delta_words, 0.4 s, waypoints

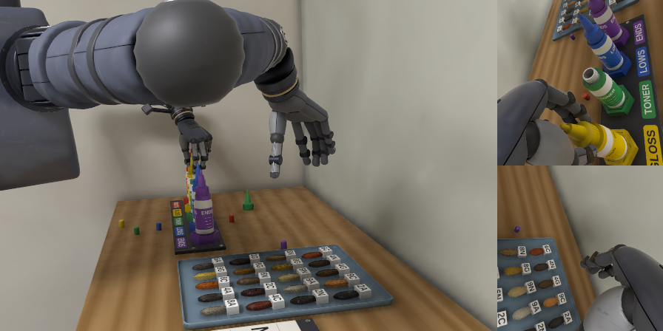R 68 158 856, 0 100 0, 57 0 82, 96, tips 15 -12 123, 21 106 124, 4 106 125, -13 107 122, -28 104 102. L -166 261 1437, 0 100 0, -61 0 79, 22, tips 15 -28 125, 24 -66 126, 6 -65 125, -10 -42 56, -22 -42 51. Base. Camera 395, -1 18 98, 100 5 0

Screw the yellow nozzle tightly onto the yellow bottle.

R right 0 L down 2 cw 49 close 15t502479494i498512497m500508497r500500500l500500500
